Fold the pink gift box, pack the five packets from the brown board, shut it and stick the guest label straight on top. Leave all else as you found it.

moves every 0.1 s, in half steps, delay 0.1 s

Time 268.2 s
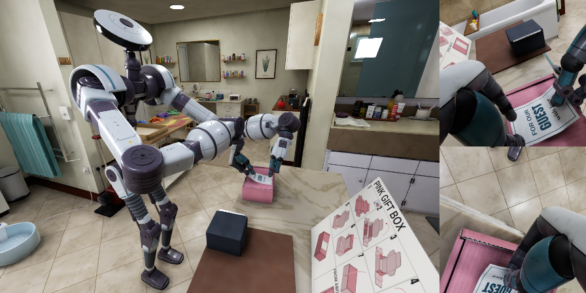C522 R533622458570567477449570549000t522551653i525566655m509556578e438571380 L556621452479598507528499596012t521465653i523420655m509446593e501594547

L496532488
L498532497
L500520500
Rt505513495i502487495 L498516501
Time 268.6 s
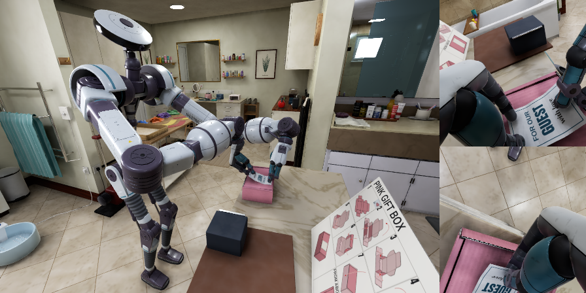C522 R533622458570567476449571549000t522551653i525566655m509556578e438571380 L555625450480598507528499596011t522465653i523420655m509446593e500595546

L491516504
Rt505516494i502484494 L483516507
Rt505514495i502486495 L477518509i500499501
Rt505511496i502489496 L472518509t504500501
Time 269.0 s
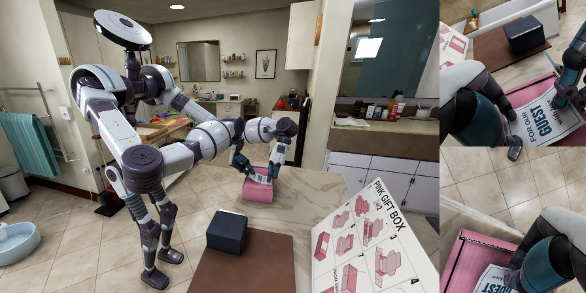C522 R533623458570567477449570549000t522551653i525565655m509556578e438571380 L554625451481598507528499596011t517464652i523420655m509446593e499596547

L471518510
L474516511t505501501i499497500
Rt505512496 L483516507t505502501
Lt505502501
